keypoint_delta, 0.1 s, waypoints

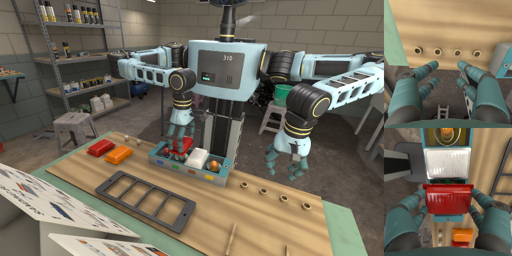R -24 349 558, 0 100 0, -38 0 -92, 78, tips 19 -46 131, 19 48 131, -19 47 131, -19 -47 131. L 280 346 416, 5 99 11, -92 0 39, 33, tips 19 25 131, 19 -25 131, -19 -25 131, -19 25 131. Base. Camera 464, 2 47 89, 100 -4 0

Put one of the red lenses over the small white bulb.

R501503500495499486506499514t500503500i500497500m500497500r500502500 L500500500495499502504499499i500500500m500500500 B500501500
